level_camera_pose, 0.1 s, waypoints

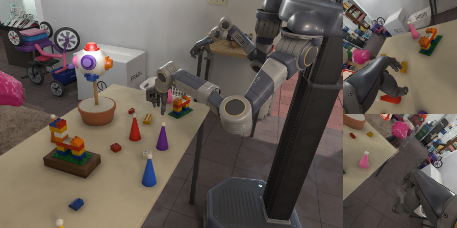R 187 472 1485, 0 100 0, -96 0 28, 26, tips 16 19 107, 16 75 108, 6 44 74, -10 40 66, -21 39 60. L -22 552 1031, 0 100 2, 39 1 -92, 56, tips 15 -12 124, 24 -83 125, 6 -82 125, -10 -40 66, -22 -39 59. Base. Camera 1422, 3 49 87, 100 -5 0
R547618621500600500404500528026t500500500i500500500m500500500r500500500l500500500 L494638508500600502539501408056t500500500i500500500m500500500r500500500l500500500 B500500500

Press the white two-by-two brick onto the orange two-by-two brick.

R547618621500600500404500528025t500499500i500501501m500499498l500501500 L489639484500600501521501402057t500500501
